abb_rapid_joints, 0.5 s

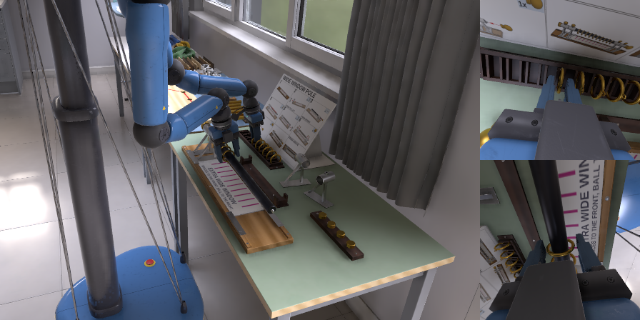R joints -36 -10 107 -6 -87 125, 362 -40 106, 21 2 -98, -98 -1 -21, 57. L joints -4 18 64 -1 -69 4, 579 186 50, 21 0 -98, 0 -100 0, 22. Torso joints 763. Base. Camera -132 -1263 781, 36 81 -46, 92 -38 4
T_ROB_R: MoveAbsJ [-36.1,-10.2,107.0,-6.2,-86.6,125.0], vmax, fine, tool0;
T_ROB_R: g_MoveTo 56.7;
T_ROB_L: MoveAbsJ [-3.8,17.7,63.5,-1.0,-69.3,3.8], vmax, fine, tool0;
T_ROB_L: g_MoveTo 21.6;
Set_torso [763.4];
Set_base [0.0,0.0,0.0];

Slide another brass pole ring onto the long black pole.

T_ROB_R: MoveAbsJ [-36.0,-10.2,107.2,-6.2,-86.8,124.9], vmax, fine, tool0;
T_ROB_R: g_MoveTo 64.1;
T_ROB_L: MoveAbsJ [-3.8,17.7,63.6,-1.0,-69.4,3.8], vmax, fine, tool0;
T_ROB_L: g_MoveTo 0.0;
Set_base [0.0,0.1,0.0];
